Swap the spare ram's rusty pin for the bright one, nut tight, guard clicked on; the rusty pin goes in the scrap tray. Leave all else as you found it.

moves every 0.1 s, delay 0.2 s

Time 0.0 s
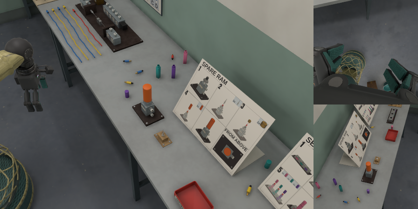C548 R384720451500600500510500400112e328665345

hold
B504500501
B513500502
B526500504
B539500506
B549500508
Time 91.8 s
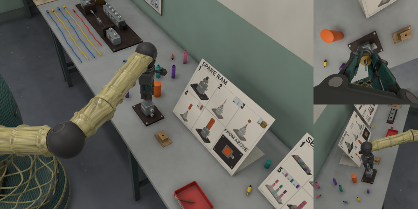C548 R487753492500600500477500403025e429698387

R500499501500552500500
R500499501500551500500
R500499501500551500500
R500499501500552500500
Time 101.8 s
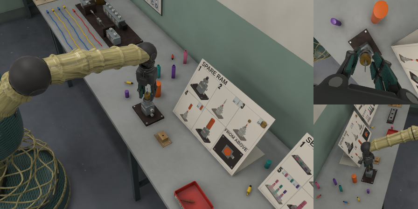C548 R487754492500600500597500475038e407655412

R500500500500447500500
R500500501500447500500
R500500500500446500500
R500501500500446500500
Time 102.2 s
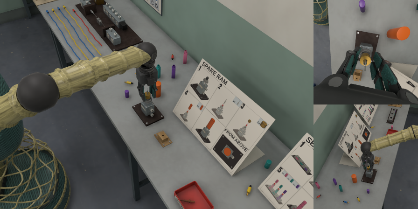C548 R487754492500600500586500551038e413663404

R499500500500446500500
R499500500500446500500
R500500500501446500500
R500501500500447500500
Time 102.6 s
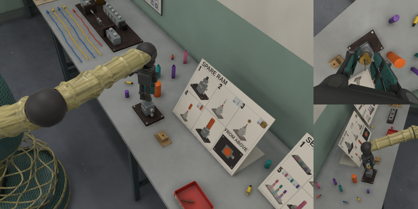C548 R487754492500600499512501599038e419674395

R500501500500447500500
R499500501500447500500
R500500500500446500500
R500500500500446500500
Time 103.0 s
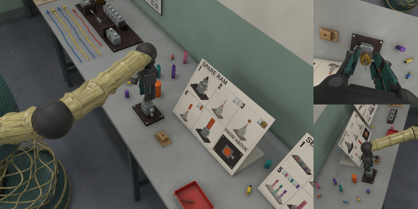C548 R487754492500600500445500583038e422681392

R500500501500447500500
R499500501500447500500
R499500500500449500500
R500500500500449500500
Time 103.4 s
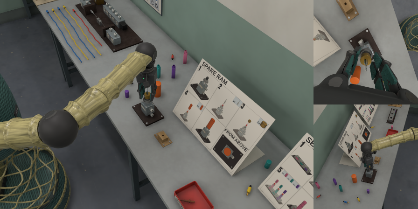C548 R487754492500600500401500517038e425688389

R500500501500448500500
R500501501500449500500
R499500500500449500500
R500500500500449500500
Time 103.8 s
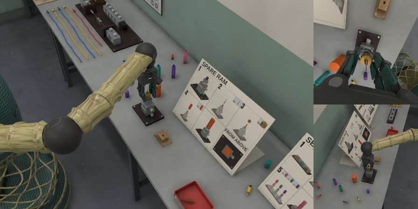C548 R487754493500600500424500435038e428695387

R500500500500449500500
R500500500500462500500
R500500500500483500500
R499499501500496500500
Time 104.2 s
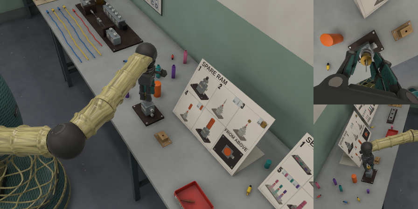C548 R487754492500600500479500402038e429699386

hold
R500500500500500500479
R500500500
hold
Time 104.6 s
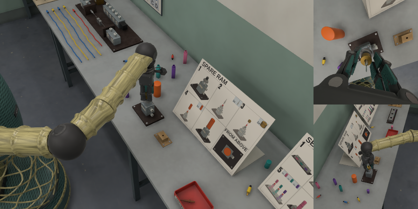C548 R487754492500600500487500401038e429700386

hold
hold
R500499501500505500500
R500499501500513500490
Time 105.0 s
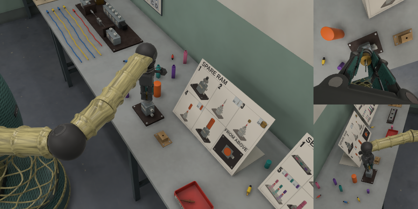C548 R487754492500600500487500401025e429700386

R500499501500526500500
R500499501500541500500
R500499501500550500500
R500499501499552500500
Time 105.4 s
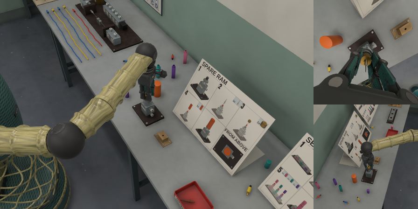C548 R487754492500600500459500409024e429699386

R500499501499552500500
R500499501500552500500
R500499501500552500500
R500499501500552500500
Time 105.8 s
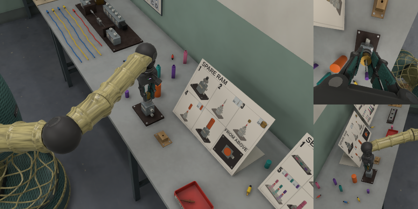C548 R487754492500600500407500464024e427693388

R500499501500552500500
R500499501500552500500
R500499501500552501500
R500499501500552501500
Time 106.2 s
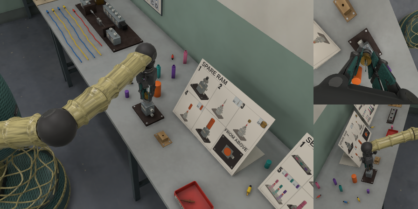C548 R487754492500600500409500541024e424687389

R500499501500552500500
R500499501500552500500
R500499501500552500500
R500499501500552500500
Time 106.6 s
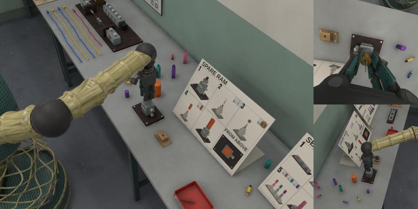C548 R487754492500600500465500594024e421679393

R500499501500552500500
R500499501500552500500
R500499501500552500500
R500499501501552500500
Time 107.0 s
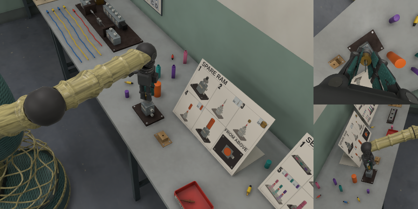C548 R487754492500600500550500587024e416669399

R500499501501552500500
R500499501500552500500
R500498501500543500500
R500498501500530500500
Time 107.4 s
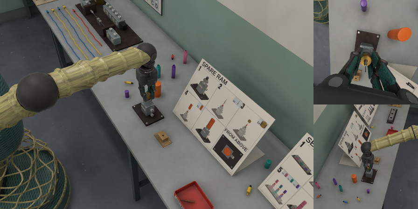C548 R487755492500600500594500535024e413663404

R500498501500522500500
R500498501500520500500
R500498501500520500500
R500498501500520500500
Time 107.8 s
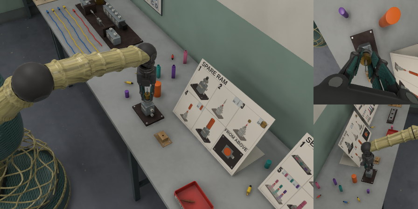C548 R487755492500600500599500490024e409657410

R500498501500521500500
R500498501500521500500
R500498501500516500500
R500498501500510500500
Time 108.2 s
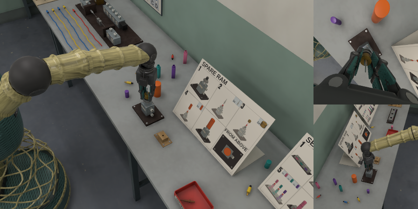C548 R487755492500600500594500467024e407655412

hold
hold
R500498501500504500535
hold
